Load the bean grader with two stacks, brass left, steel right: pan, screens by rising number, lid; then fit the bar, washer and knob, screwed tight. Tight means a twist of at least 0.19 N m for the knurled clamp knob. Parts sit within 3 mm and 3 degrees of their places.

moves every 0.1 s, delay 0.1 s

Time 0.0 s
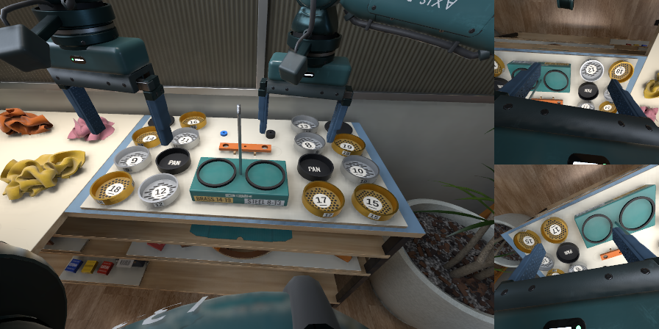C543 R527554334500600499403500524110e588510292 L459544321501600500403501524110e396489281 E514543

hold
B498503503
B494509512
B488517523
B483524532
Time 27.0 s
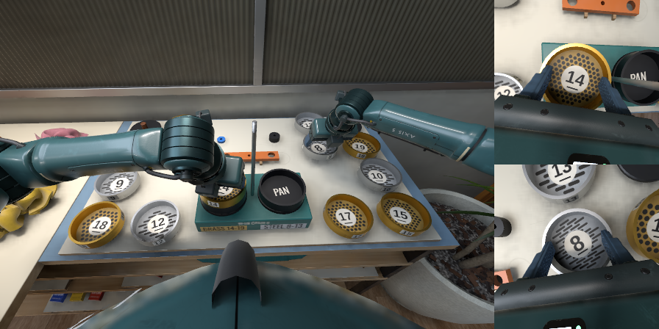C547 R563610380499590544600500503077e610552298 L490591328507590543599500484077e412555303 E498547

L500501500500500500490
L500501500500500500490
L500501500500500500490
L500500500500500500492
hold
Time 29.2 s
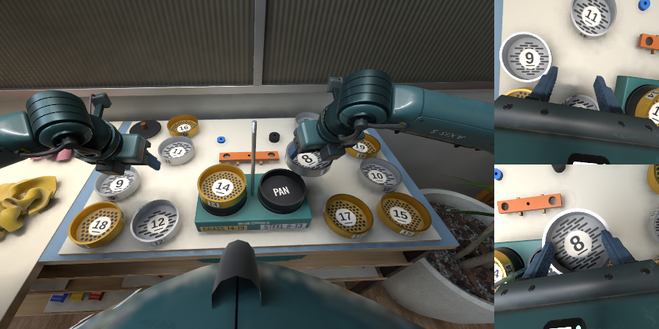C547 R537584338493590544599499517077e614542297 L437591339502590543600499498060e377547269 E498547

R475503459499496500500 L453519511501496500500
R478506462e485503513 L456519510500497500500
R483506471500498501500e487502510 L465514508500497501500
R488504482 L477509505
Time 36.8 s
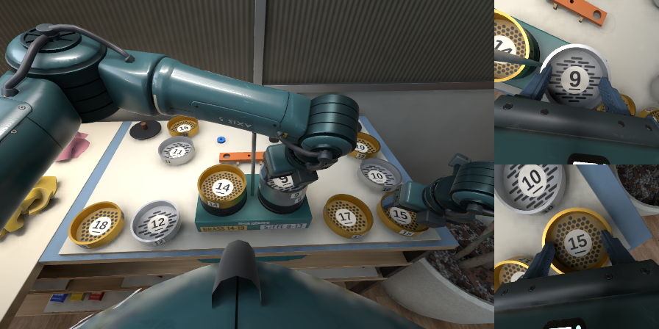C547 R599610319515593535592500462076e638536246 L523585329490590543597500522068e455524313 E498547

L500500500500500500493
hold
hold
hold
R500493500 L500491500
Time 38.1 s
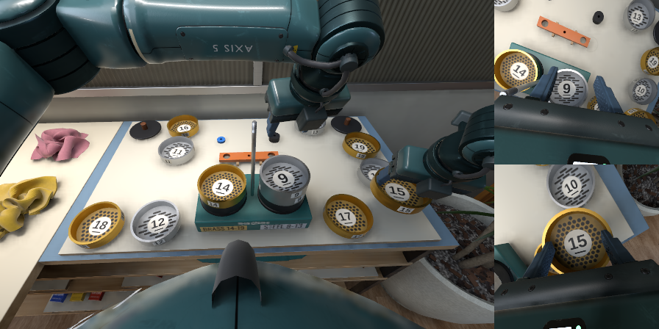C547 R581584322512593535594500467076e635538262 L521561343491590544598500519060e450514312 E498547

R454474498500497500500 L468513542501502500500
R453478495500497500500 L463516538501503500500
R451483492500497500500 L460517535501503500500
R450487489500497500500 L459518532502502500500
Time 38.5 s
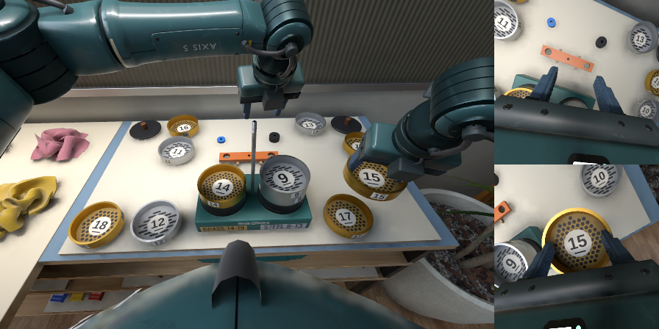C547 R561574320511593536596500470077e624536285 L507567361493589545599500515060e438519312 E498547

R450490486500497500500e460474545 L459518531502502500500
R449493485500497501500e457460538 L458519530501503500500
R449495485500497501500e453457532 L458519531501503500500
R449499485499497500500e447464529 L459522531501502500500
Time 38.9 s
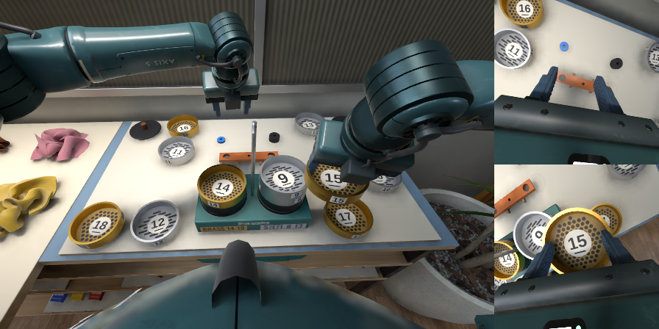C547 R538570314509593537597500475077e605523303 L489575375495588546599500511060e426525311 E498547

R450502487499497500500e444478526 L460522531501502500500
R449505489500497501500e442491523 L461522531501503500500
R448507492500497501500 L461523531501503500500
R448510499500497500500 L462524531502502500500
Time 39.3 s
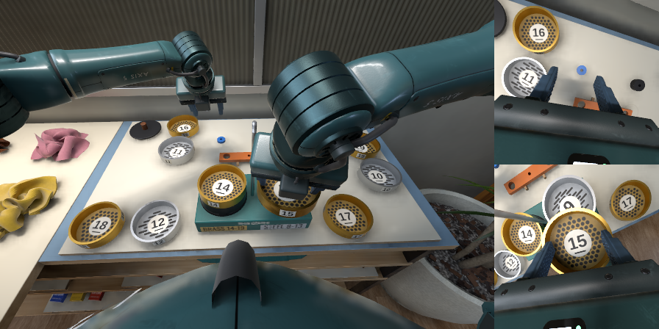C547 R516571309508593537598500479077e580516314 L471585389496588547600500507060e419532309 E498547

R450513506500497500500 L462524531502502500500
R455515515500497501500 L463524531501502500500
R462516523 L465522529501502500500
R474513523500498501500 L474516522
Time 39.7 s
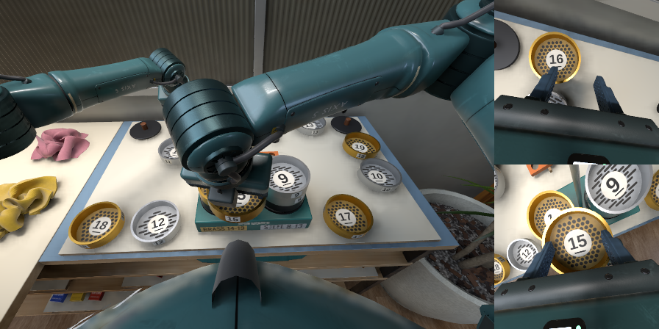C547 R495577313507593537598500482077e561520317 L454596402498587549600500504060e420539310 E498547

R485509518 L482510515501501500500
R494504510 L492504507
L498501502
hold
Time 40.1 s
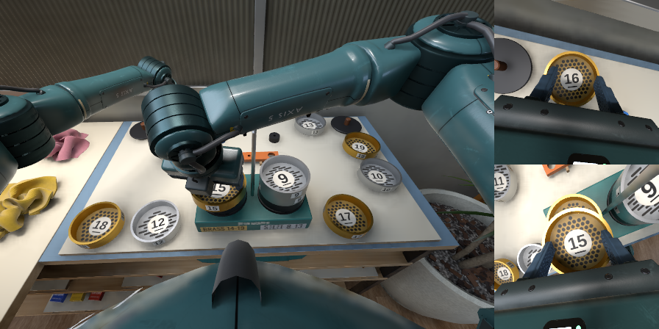C547 R489581319506593537599500484077e559522317 L447600407499587550600500503060e422542310 E498547

L501500500
R500500502 L501501500
R501500510 L499507500
R502501517 L498513499
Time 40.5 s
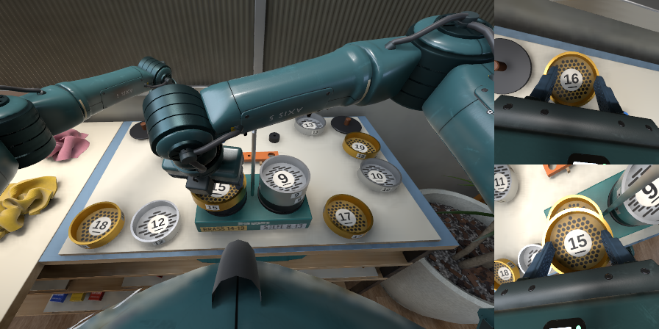C547 R489581320506593537599500484077e559522317 L447600407499587550600500503060e422542310 E498547

R503504518 L499517500
R502506514 L499518500
R501508508 L500516499
R500508503 L500511500500500499521
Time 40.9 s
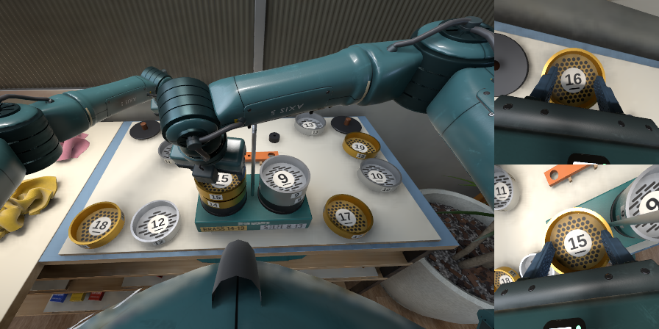C547 R490583327506593537599500484077e561524317 L446608407498587549600500503060e423546310 E498547

R500505500 L500506500
R500502500
R500501500 L500501500
hold
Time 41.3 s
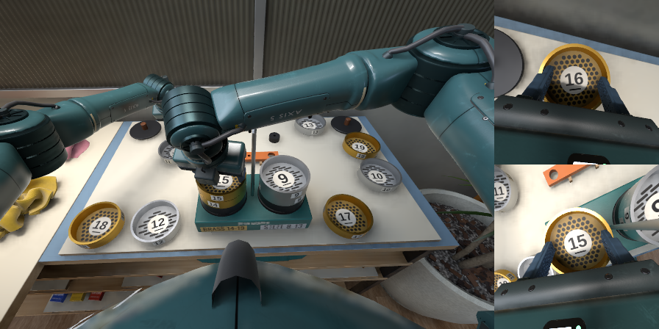C547 R490585327506593537599500484077e561525318 L446610407499587550600499503077e424547310 E498547

hold
R500500500500500500490
R500500500500500500490
R500500500500500500490
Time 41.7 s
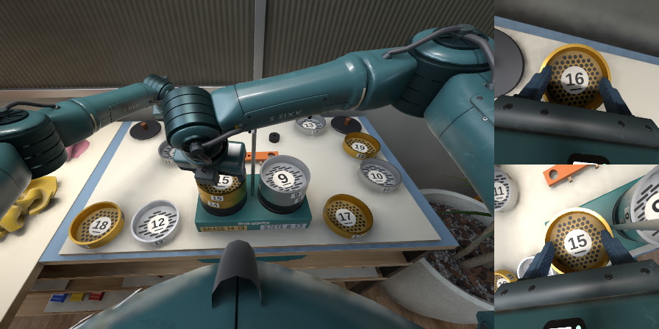C547 R491585327506593537599500484067e561525318 L446610407499587550600499503078e424547310 E498547

R500500500500500500493
hold
hold
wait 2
R500491500 L500491500
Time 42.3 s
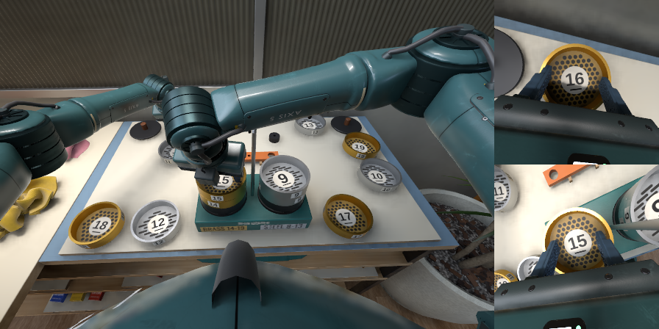C547 R490585327506593537599500484060e561525318 L446610407499587550600499503078e423547310 E498547

R501483499 L500481499
R505480495 L503467494501501500500
R512481490500499500500 L508459487501502500500
R525484482 L513458476500502501500
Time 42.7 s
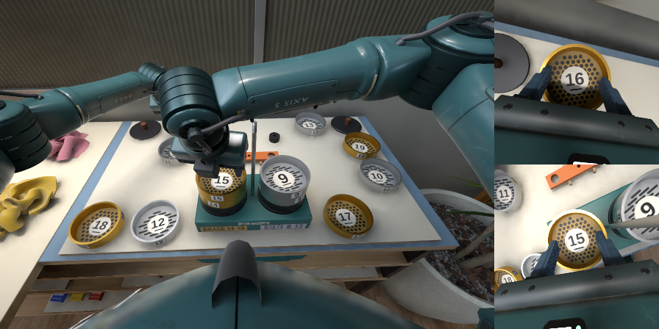C547 R493577325506593537599500484060e564521317 L448598404500586550600499501078e418540309 E498547

R536488477501498499500 L518463466500502500500
R545492478501498499500e541491492 L521469460500503500500e475477488
R549495484501498499500e548495489 L522475456499503500500
R552499493500498499500e555499484 L522479454499503500500
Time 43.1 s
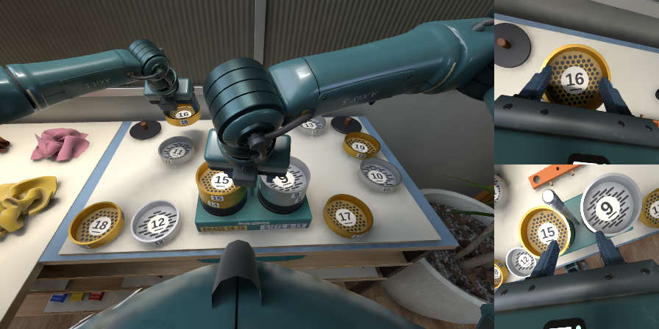C547 R511573316505592539599500487060e581518313 L457584388501586550600500498078e407531304 E498547

R553501501500498499500 L522481453500503500500
R552503509500498500500 L522483452500503500500
R551504515500497500500 L522485451499503500500
R549505520501497499500 L521487451499503500500
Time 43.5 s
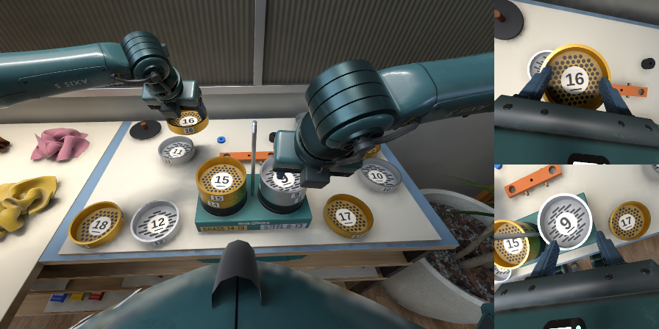C547 R534574320503592539600500491060e607521301 L466576367504586550600500493078e401526299 E498547

R547506522501498499500 L521489450500503500500e496489495
R546507524501498499500 L522491450500503500500e498489497
R546509525501498500500 L522493450499503500500e502491500
R545511525501497500500 L523496450499503500500e508492504
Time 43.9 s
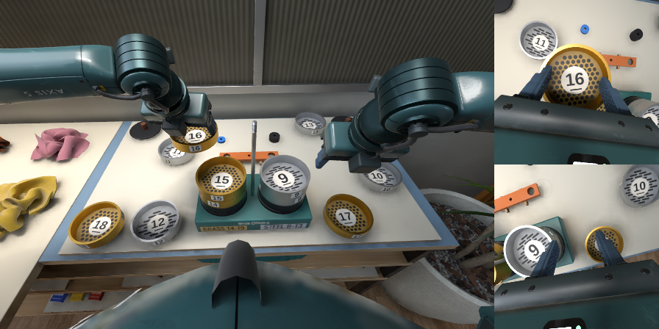C547 R554577330502591541600500495060e625528284 L476572346506586550599500489078e400522298 E498547

R545514524501497500500 L523499450499503500500e510492506
R544517523501498500500 L522503451499503500500
R543520521501498499500 L520505454
R543523520502497499500 L516505464500501500500
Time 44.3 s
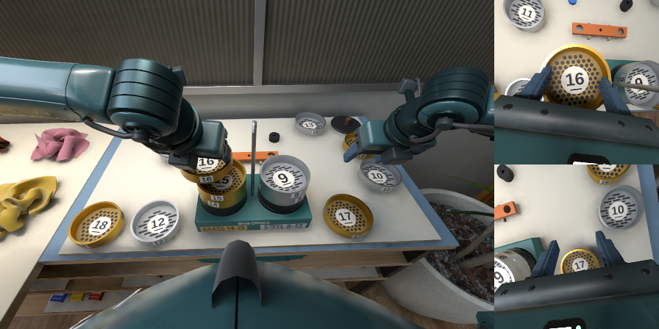C547 R574585340501591542600500499060e633533270 L485573325507586550599500485078e406519301 E498547

R542525519 L511505476500501500500
R540525518501498500500 L506503488
R537523517501498500500
R529518514
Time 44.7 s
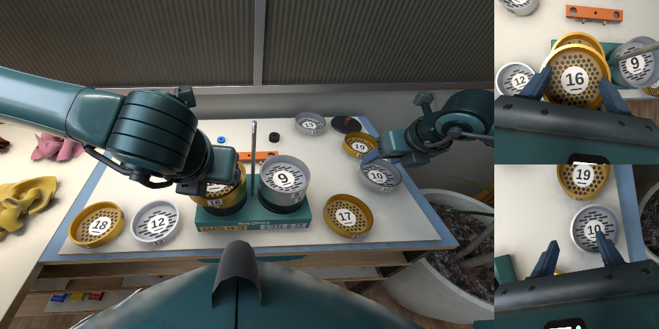C547 R592596347499590543600500502060e635536263 L488574319508586550599500485078e410519304 E498547

R519511510501499500500
R509505505
R503501502
hold
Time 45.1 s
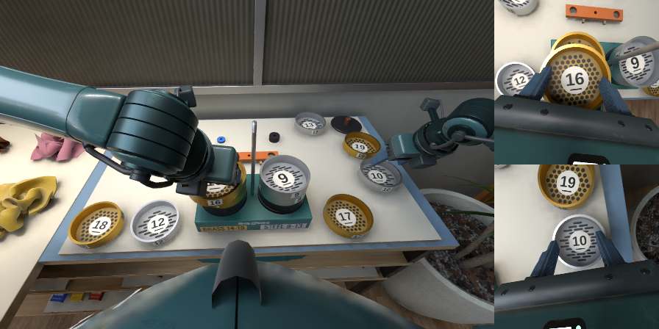C547 R597599350499590544600500503060e635536262 L488574319508586550599500484078e410519304 E498547

hold
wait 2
R500508499 L502501510
R500516499 L503502520
R500520500 L504504522
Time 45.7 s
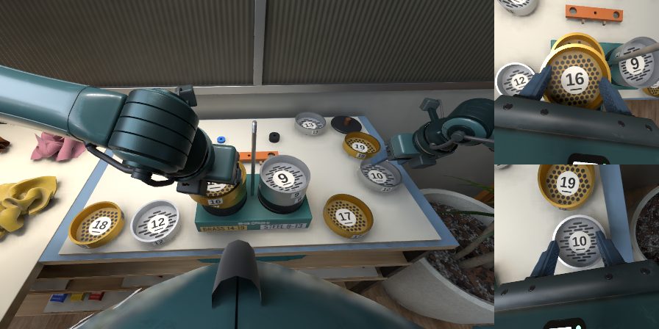C547 R597601350499590544600499503060e635537263 L489574322508587550599500485078e410520304 E498547

R500520500e499501505 L504506517
R500517500e499499504 L502508509
R500512500500500501521 L501508503
R500507500 L500506500
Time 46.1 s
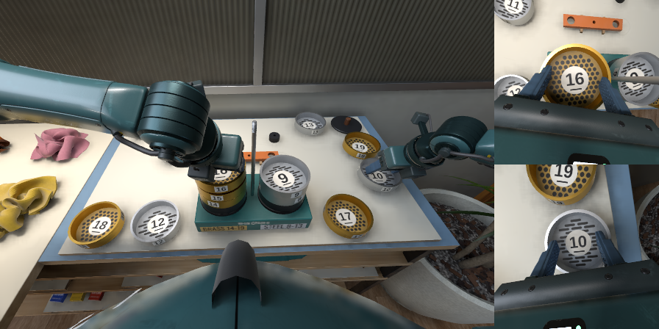C547 R597609350499590544600500503060e635537264 L490577328508587549599500485078e411523305 E498547

hold
R500501500 L500500500
L500500500500501500490
L500500500500501500490
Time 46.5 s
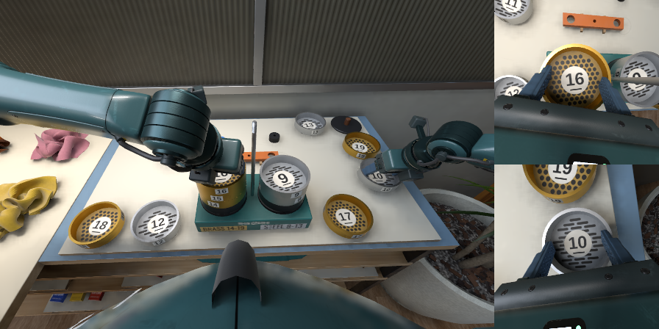C547 R597610350498590544600500503076e635537265 L490579328508586550599500484078e411523305 E498547

L500500500500500500487
hold
hold
hold
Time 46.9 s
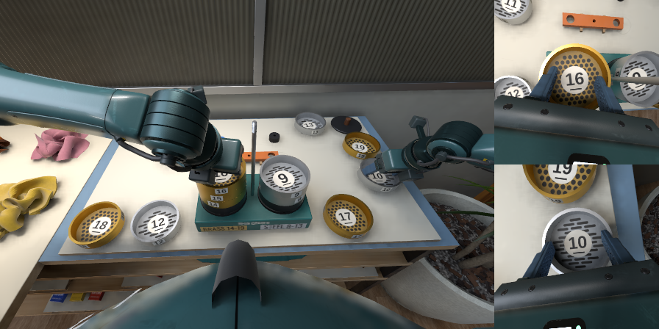C547 R597610350498590544600500503076e635537264 L490579328508586550599500484061e411523305 E498547

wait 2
R500492500 L500492500e500491498
R497482498 L499484501
R487470495500499500500 L496479505500499500500
R476464490500497499500 L491480511499498500500
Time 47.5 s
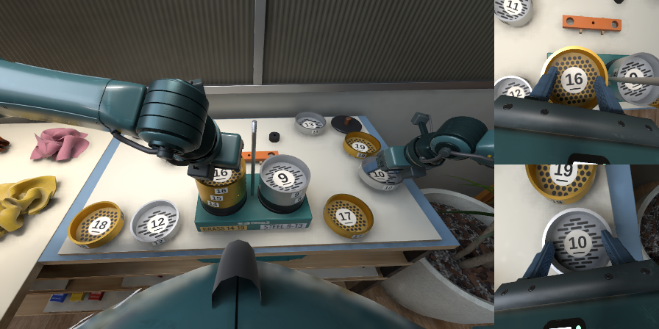C547 R596605349498590543600500503076e635536263 L490574328508586550599500484061e410519303 E498547

R467463485500497499500 L483485522499498500500
R462466482500497500500 L475492533499497500500
R459468481500496500500 L470502538499496500500
R458469481500496500500 L469511538499496500500
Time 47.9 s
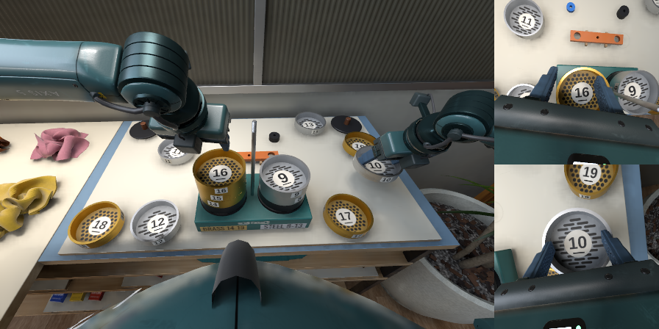C547 R581590343497590543600500508077e635534265 L481568339506587548599499488061e403520299 E498547

R457470481500496500500e492489520 L470519536499496500500
R456471481500496500500e490486524 L470525533499496501500
R454475480500496500500e487485528 L471529531499496500500
R452481480500496501500e480485533 L472531530498496500500
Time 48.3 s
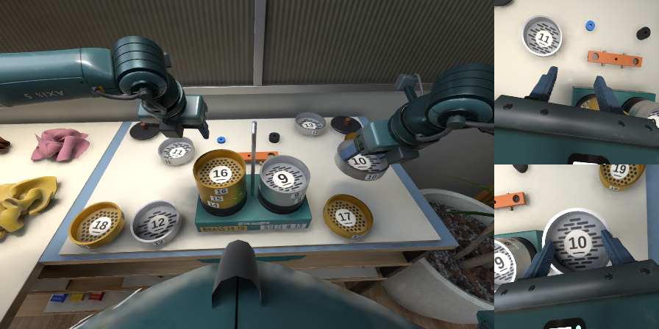C547 R562577335494590543599500514077e630529275 L468578355503588547600500494061e398527297 E498547

R450487479500497501500 L472531530499496500500
R450493479500497500500 L473530530499496500500
R451499480500496500500 L474528529499496500500
R454504481 L476526528499497500500
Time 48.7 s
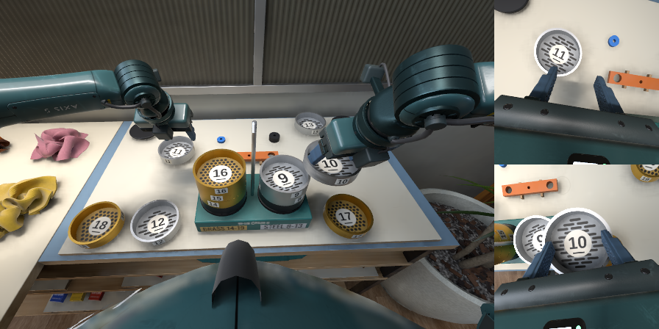C547 R541572325492590543598499519077e617523293 L455591368500590544600500500061e397533297 E498547

R464505485500498500500e469492529 L481520521e503506503
R476504490500498500500 L487513514500499500500
R488502495 L495506507
hold
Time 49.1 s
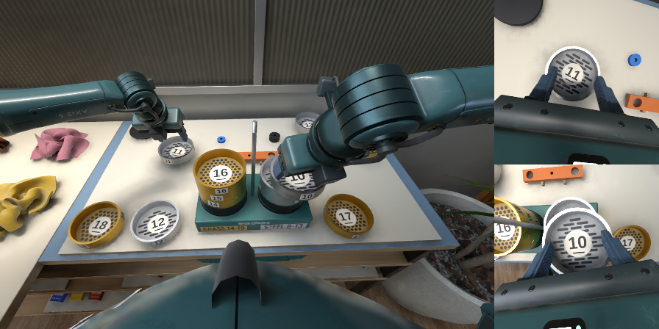C547 R527574320491590543598499522077e606521302 L448599376499590543600500503061e398535298 E498547

hold
hold
hold
R497500510 L499507500
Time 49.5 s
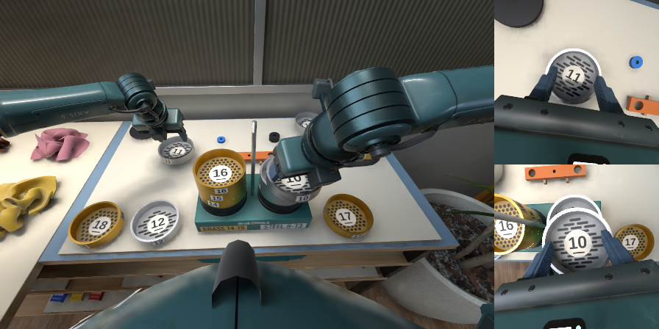C547 R526574320491590543598500522077e606521302 L448599376499590543600500503061e398536298 E498547

R495501519 L499514501500499500500
R495504520 L500519502
R496506516 L501518501
R498507509 L500515500
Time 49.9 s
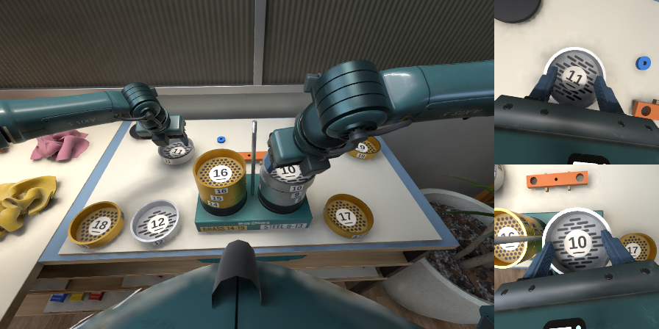C547 R524576327491590542598500522077e605523304 L447606376499590543600500503061e399539298 E498547

R499508503 L500511500501500500521
R500506500 L500507500
L500503500500500500500
R500500500
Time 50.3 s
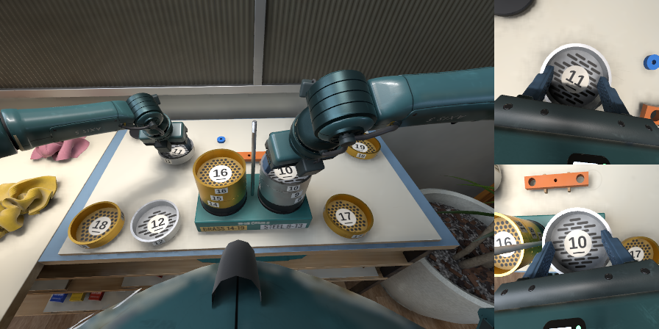C547 R524579328491590543598500522077e604524304 L447610376498590544600500504077e400541299 E498547

hold
R500500500500500500490
R500500500500500500490
R500500500500500500490
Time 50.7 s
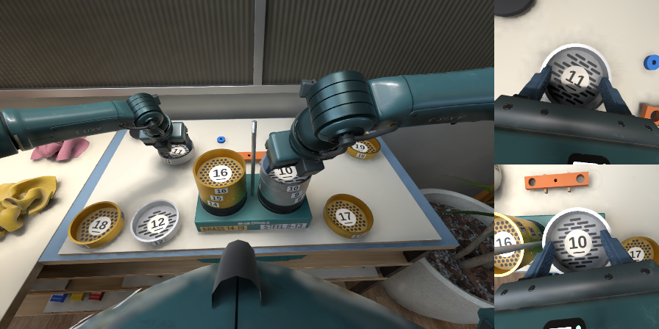C547 R524579328491590543598500522066e604525304 L447610377498590544600500504078e400541299 E498547

R500500500500500500494
hold
hold
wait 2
R500493500 L500492499
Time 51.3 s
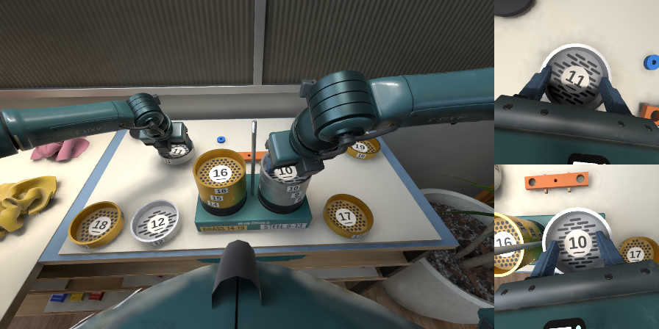C547 R524579328491590543598500522060e604525304 L447610377498590544600500503078e400541299 E498547

R501485499 L502481499
R505479498500499500500 L512469496500499500500
R511477497499498500500 L522463492500498500500
R525482495499497500500e525493478 L532462489500498500500
